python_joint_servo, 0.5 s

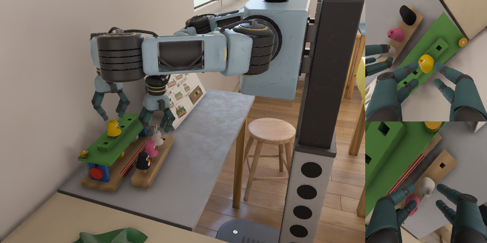R joints 79 0 -99 86 -105 80 40, 395 96 123, 7 2 -100, -66 -75 -6, 39, tips 19 -28 131, 19 28 131, -19 28 131, -19 -27 131. L joints 94 41 -100 94 -89 82 98, 509 178 202, 3 2 -100, 71 71 3, 31, tips 18 24 131, 19 -23 131, -19 -24 131, -19 24 131. Torso joints 725. Base. Camera -39 902 631, 34 -81 -47, -93 -37 -3
right.servo_j([1.377, -0.006, -1.720, 1.498, -1.826, 1.393, 0.702])
right.gripper.move(0.039)
right.move_thumb(0.019, -0.028, 0.131)
right.move_index(0.019, 0.028, 0.131)
right.move_middle(-0.019, 0.028, 0.131)
right.move_ring(-0.019, -0.027, 0.131)
left.servo_j([1.641, 0.716, -1.750, 1.642, -1.561, 1.431, 1.710])
left.gripper.move(0.031)
left.move_thumb(0.018, 0.024, 0.131)
left.move_index(0.019, -0.023, 0.131)
left.move_middle(-0.019, -0.024, 0.131)
left.move_ring(-0.019, 0.024, 0.131)
torso.move(0.725)
base.move(0.000, 0.000, 0.000)

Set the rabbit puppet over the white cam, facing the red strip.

right.servo_j([1.348, -0.017, -1.746, 1.464, -1.849, 1.361, 0.690])
right.move_ring(-0.019, -0.028, 0.131)
left.servo_j([1.657, 0.819, -1.739, 1.663, -1.536, 1.456, 1.667])
left.move_index(0.019, -0.023, 0.130)
left.move_middle(-0.019, -0.023, 0.130)
